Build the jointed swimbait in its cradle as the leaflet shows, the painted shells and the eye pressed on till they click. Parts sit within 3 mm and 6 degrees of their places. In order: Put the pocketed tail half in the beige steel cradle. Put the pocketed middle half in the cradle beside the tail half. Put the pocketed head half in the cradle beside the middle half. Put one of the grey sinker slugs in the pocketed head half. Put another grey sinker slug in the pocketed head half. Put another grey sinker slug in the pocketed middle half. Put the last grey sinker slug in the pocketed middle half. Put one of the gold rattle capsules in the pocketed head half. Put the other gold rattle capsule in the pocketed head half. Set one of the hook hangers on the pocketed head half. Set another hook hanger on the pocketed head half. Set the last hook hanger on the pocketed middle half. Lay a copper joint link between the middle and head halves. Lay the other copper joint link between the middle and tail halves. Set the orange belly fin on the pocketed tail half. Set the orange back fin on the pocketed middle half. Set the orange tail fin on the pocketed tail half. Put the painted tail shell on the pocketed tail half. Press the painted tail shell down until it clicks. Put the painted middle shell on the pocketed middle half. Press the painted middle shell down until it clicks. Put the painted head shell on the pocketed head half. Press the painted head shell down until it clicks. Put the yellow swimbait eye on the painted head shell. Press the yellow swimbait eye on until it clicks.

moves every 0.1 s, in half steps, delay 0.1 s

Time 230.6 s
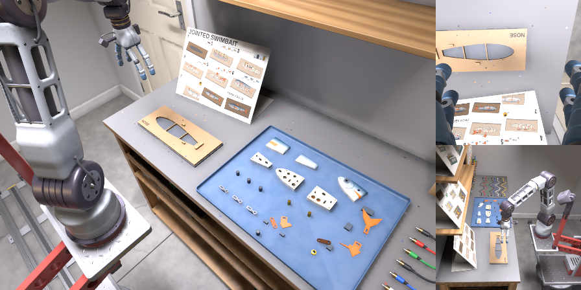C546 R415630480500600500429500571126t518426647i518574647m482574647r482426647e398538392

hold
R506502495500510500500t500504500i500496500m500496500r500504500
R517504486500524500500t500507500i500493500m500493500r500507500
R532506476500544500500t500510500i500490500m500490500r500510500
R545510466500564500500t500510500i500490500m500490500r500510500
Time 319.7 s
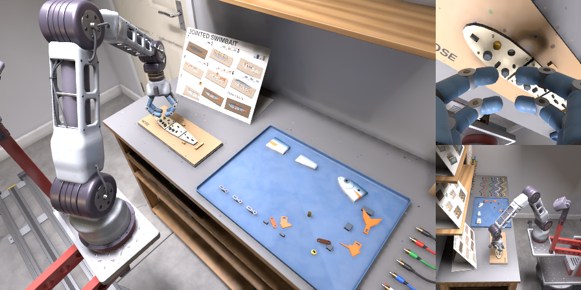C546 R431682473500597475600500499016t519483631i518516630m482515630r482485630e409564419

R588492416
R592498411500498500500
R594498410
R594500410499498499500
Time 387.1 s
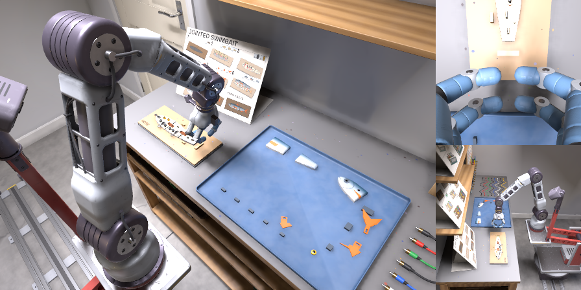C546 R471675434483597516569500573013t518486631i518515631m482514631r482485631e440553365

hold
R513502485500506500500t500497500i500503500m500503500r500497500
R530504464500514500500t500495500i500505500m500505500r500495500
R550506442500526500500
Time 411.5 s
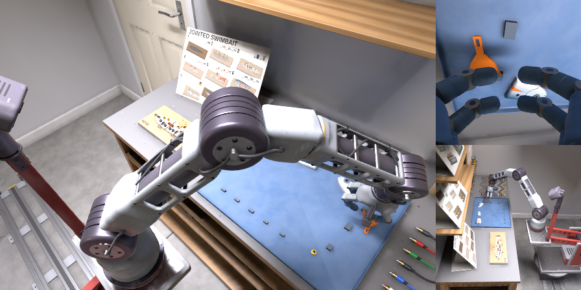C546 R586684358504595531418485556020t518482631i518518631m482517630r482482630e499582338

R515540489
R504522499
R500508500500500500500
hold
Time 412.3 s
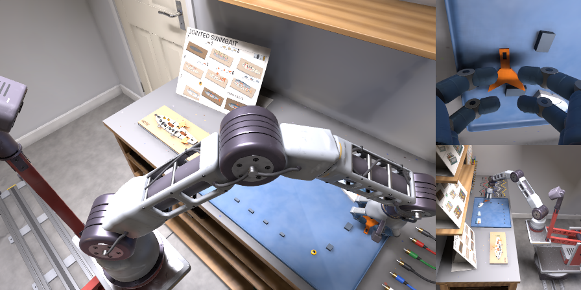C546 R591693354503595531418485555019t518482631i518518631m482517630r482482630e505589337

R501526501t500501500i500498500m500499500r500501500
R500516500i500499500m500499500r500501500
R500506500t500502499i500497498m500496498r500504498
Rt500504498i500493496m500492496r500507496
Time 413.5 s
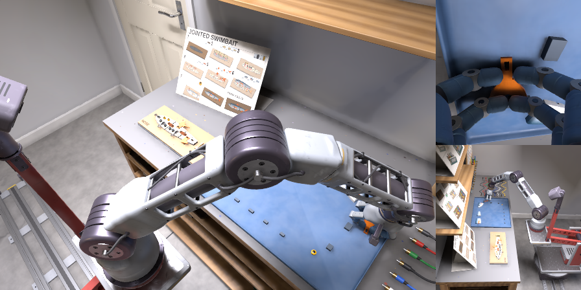C546 R591699355503595531418484555010t518487629i518514630m482507631r482492631e507592337

Rt500504499i500493497m500495496r500505496
Rt500506498i500491496m500493495r500508495
Rm500493496
Ri500494497m500494497r500506497
Ri500493497
Rr500506497
Rm500493496r500507496
Ri500492496
R500498500
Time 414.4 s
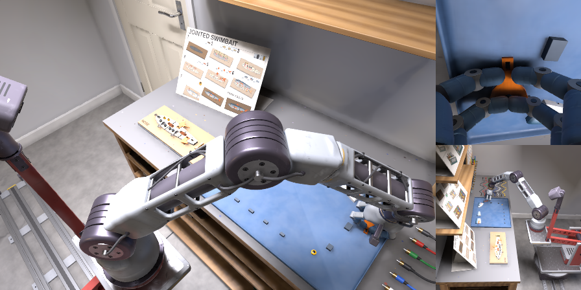C546 R591698355503595531418484555006t518489629i518511630m482506629r482494630e507592337

R500480500
R497458503
R480434513499508499500
R455428531499518499500
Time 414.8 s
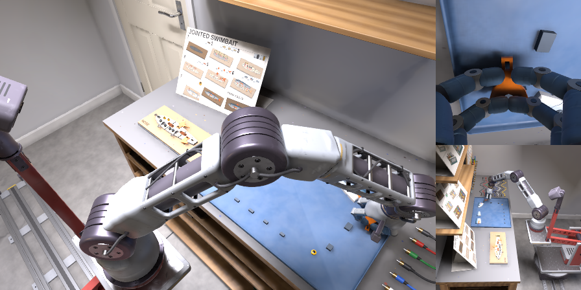C546 R591693355503595531419484556005t518489630i518511630m482506629r482494630e506590337

R425448551499528499500
R403482566497536500500
R393496572497542500500
R391498574497542500500
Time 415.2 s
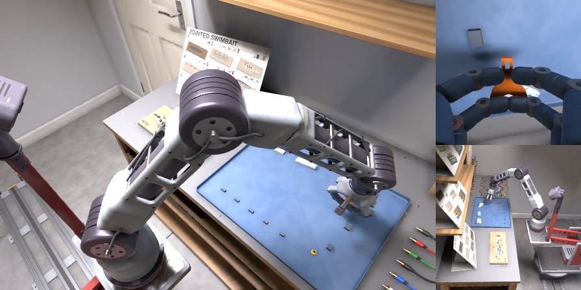C546 R576684365510595529430486570005t518489630i518511630m482506629r482494630e490574342

R391498574494542500500
R391498574494542500500
R391498574496542501500
R393498572497542503500
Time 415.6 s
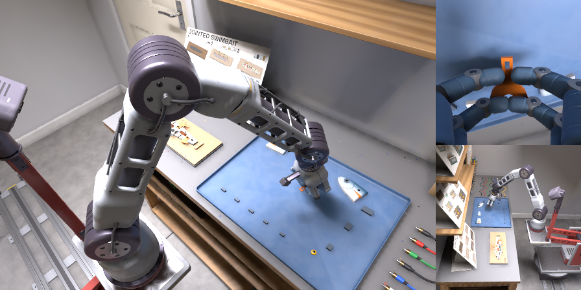C546 R550683382520596520460490591005t518489630i518511630m482506629r482494630e472562350

R397498571496540501500
R400498568496540501500
R401500567497540503500
R403498566497540503500
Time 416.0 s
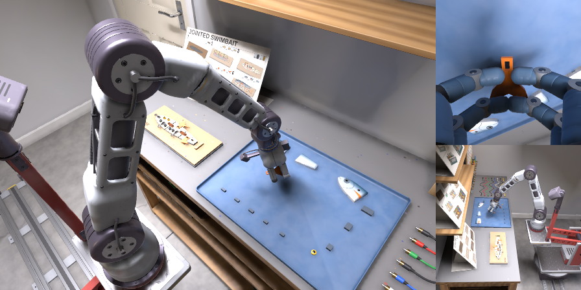C546 R528683397524597510488492599005t518489630i518511630m482506629r482494630e457556357

R403498569497540503500
R397500571497542503500
R394500574497544503500
R394498574497544503500
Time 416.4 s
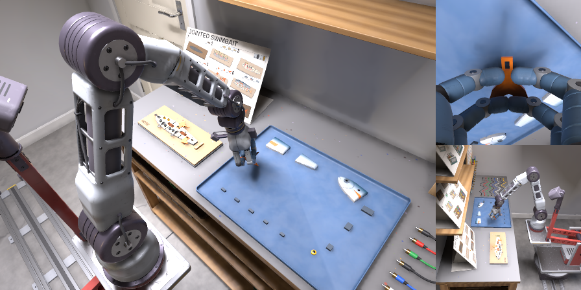C546 R506683412525597501518495598005t518489630i518511630m482506629r482494630e447554363

R394498574498544504500
R394498574498542504500
R394500574498542504500
R395500573498542504500
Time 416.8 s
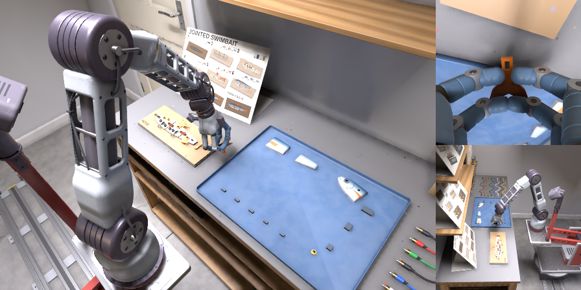C546 R483682428522597491547497588005t518489630i518511630m482506629r482494630e439555371

R406506566500538506500
R422520554500532506500
R449532536498522504500
R477538519500512503500t500505497i500493497
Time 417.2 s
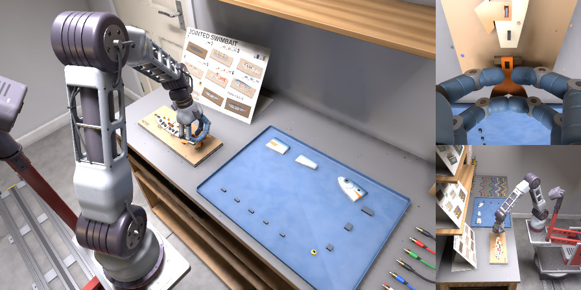C546 R466684439518597485567499575005t518489630i518511630m482506629r482494630e434559382

R493528507
R497514500
hold
R500500500
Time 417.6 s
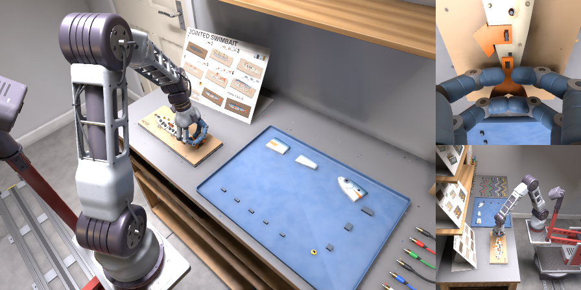C546 R462690441516597484570500571005t518489630i518511630m482506629r482494630e435561387

hold
R503498503
R503498506499502499500
R503502506
R500504503
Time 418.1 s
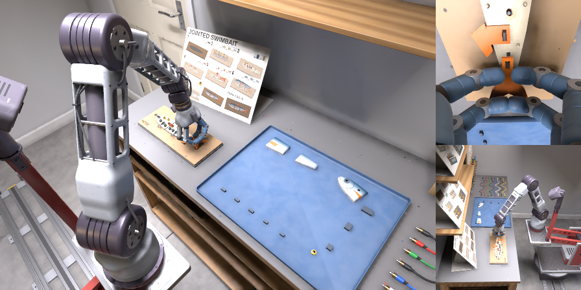C546 R462689442516598484571500571005t518489630i518511630m482506629r482494630e435561388

R500506500
R500508500
R500508500
R500508500
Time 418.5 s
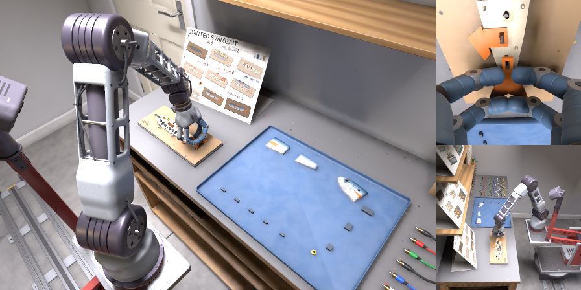C546 R463690442516597484571500570005t518489630i518511630m482506629r482494630e435562389

R500506500
R500506500
R500506500
R500508500
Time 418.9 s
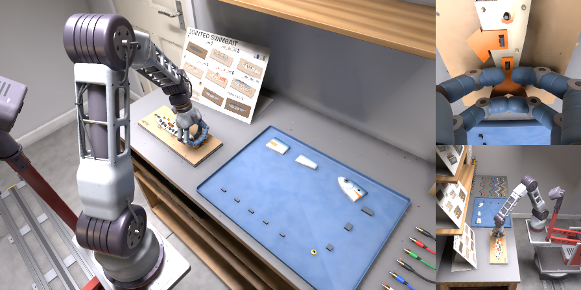C546 R463692442516597484571500570005t518489630i518511630m482506629r482494630e435563390

hold
hold
hold
Rt500505497i500492496
Rt500503498i500496498m500496498r500504498
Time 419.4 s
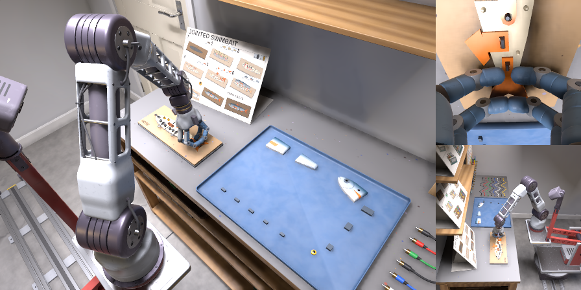C546 R463693442516597484571500570005t518489630i518511630m482506629r482494630e435563390

R500498500t500499500i500499500m500499500r500501500
R500496500i500501500m500501500r500499500
R500496500
R500492500t500498500i500503500m500502500r500498500
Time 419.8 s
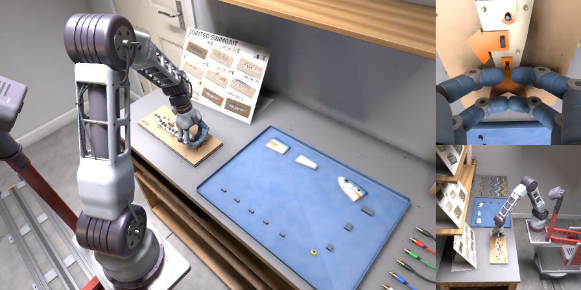C546 R463693442516597484571500570006t518489630i518511630m482507630r482493630e435563390

R500484500t500495500i500506500m500508500r500493500
R501468499t500492500i500509500m500511500r500489500
R510456496t500489501i500511500m500513500r500487500
R541452489501500501500t500489502i500511501m500513501r500487501
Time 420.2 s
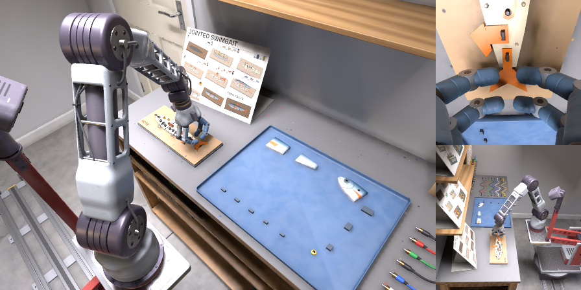C546 R463689442516597484571500570016t518484630i518516630m482513630r482487630e435561388

R576456479504500504500t500489501i500512500m500513500r500488500
R602474471505500506500t500492500m500510501r500490501
R616494466505500506500t500496499i500505500r500494500
R623506465504500504500m500503500
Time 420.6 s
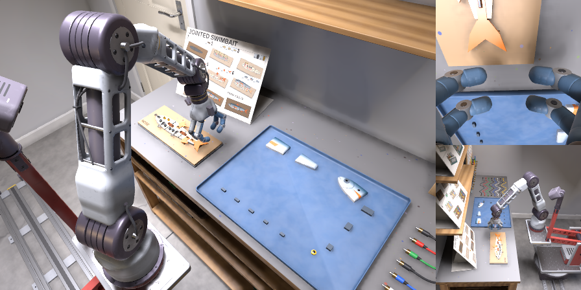C546 R480680437513598487571500570044t518470631i518530631m482528631r482472631e439558380

R624506466506500503500
R623506465507498505500r500499500
R624504464505498506500
R624506464504500504500
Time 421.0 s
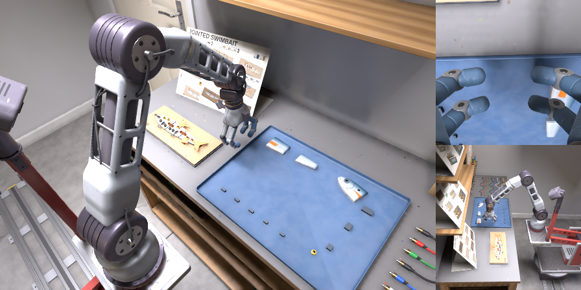C546 R507681430508599492571500571045t518469631i518531631m482530630r482470631e452561378

R623506465506500503500
R623504465507500505500
R623506465505500506500
R622506466505500506500
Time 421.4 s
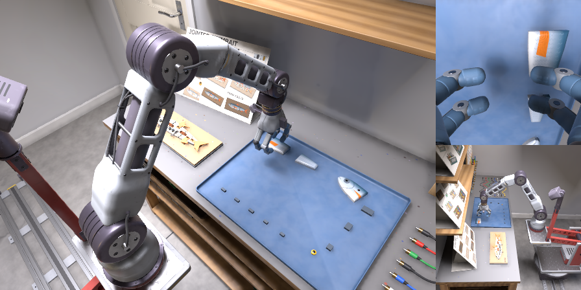C546 R534683422504600496571500571045t518469631i518531631m482530630r482469631e467567376

R614508467506500503500
R596522471504500502500
R571538480504500502500
R541544489
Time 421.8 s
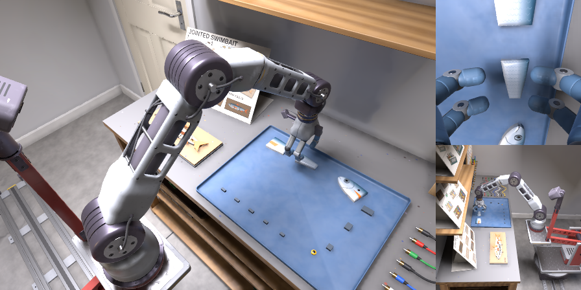C546 R554685416501600499571500571045t518469631i518531631m482530630r482469631e483576375

R516538496
R503522500
hold
hold
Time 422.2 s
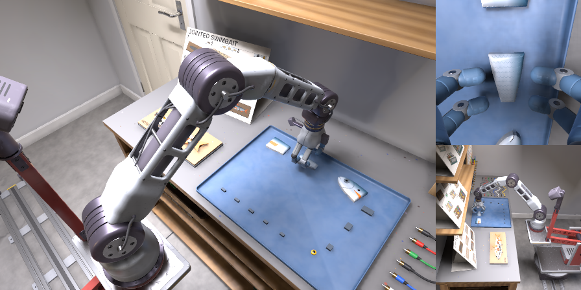C546 R560693415500600500571500571045t518469631i518531631m482530630r482469631e489582376

R500500500
R500502500
R500516497
R500528497501500501500
R500530497
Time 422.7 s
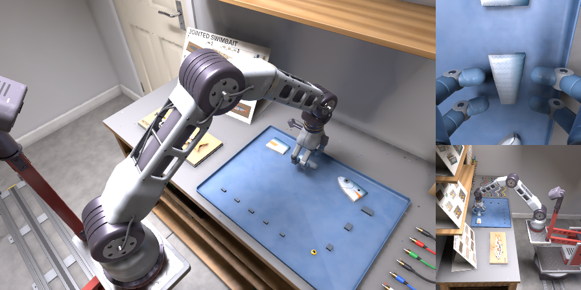C546 R560695415500600500571500571045t518469631i518531631m482530630r482469631e489582376

R500524500
R500516500
hold
hold
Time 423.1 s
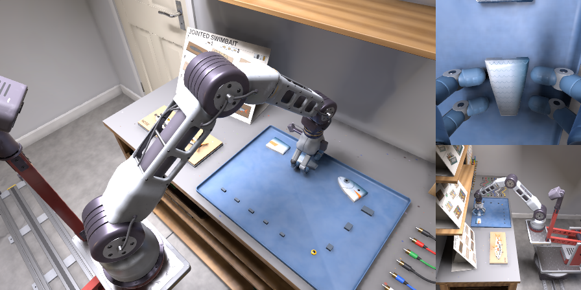C546 R560699415500600501571500571045t518469631i518531631m482530630r482469631e491584377

hold
Rt500505500i500496500m500497500r500504500
Rt500506500i500495500m500495500r500505500
Ri500495500r500505500
Rt500503500i500495500m500495500r500505500
Rt500497500i500500499m500495500r500505500
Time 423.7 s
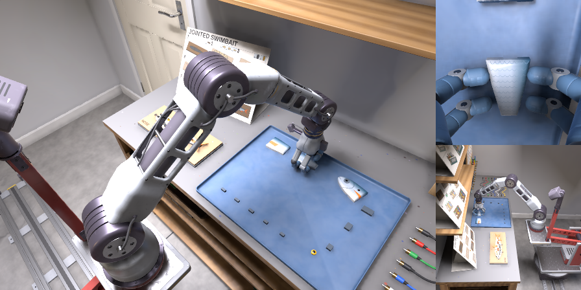C546 R560699415500600501571500571037t518474631i518527631m482526630r482474631e491584377

Rm500495500r500505500
Rt500498500i500500499m500495500r500505500
Rm500495500r500505500
Rm500495500r500505500
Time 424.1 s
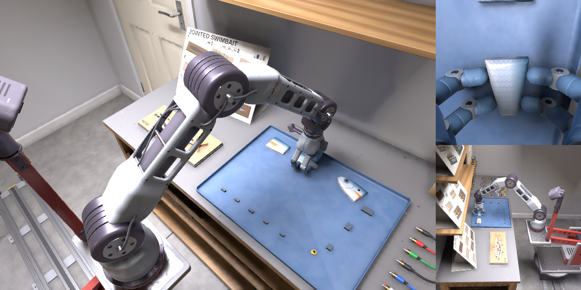C546 R560699415500600501571500571039t518472631i518527630m482522630r482478631e491584377

Rt500504499i500497499m500497499r500503498
Rt500507498i500492497m500493496r500508496
Rt500510496i500488495m500488493r500512493
Ri500488496
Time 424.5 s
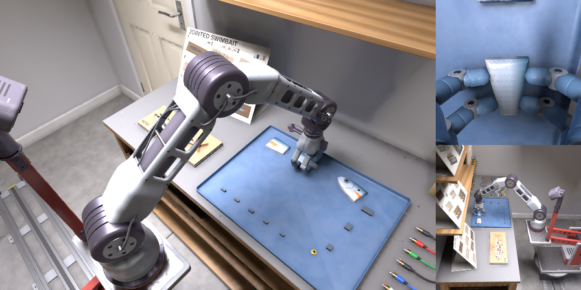C546 R560699415500600501571500571034t518475630i518525629m482520631r482480630e491584377

Rt500508497r500512494
hold
hold
R500480500
R496456501
